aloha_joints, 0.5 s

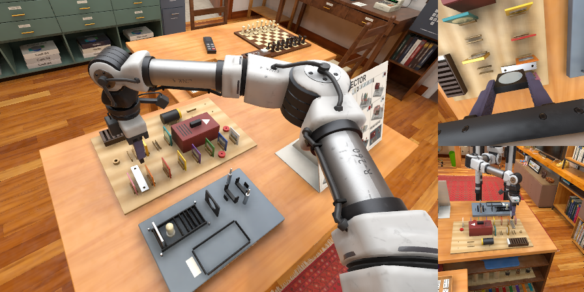R joints 31 95 -95 88 -85 85 -42, 796 124 127, 1 0 -100, -99 -15 -1, 51. Torso joints 666. Base. Camera 374 137 578, 56 -36 -75, -45 -89 9
[0.542, 1.666, -1.661, 1.535, -1.482, 1.481, -0.740, 0.46, 0.666, 0.000, 0.000, 0.000]

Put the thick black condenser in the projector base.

[0.787, 1.707, -1.635, 2.029, -1.476, 1.452, -0.489, 0.37, 0.666, 0.000, 0.000, 0.000]
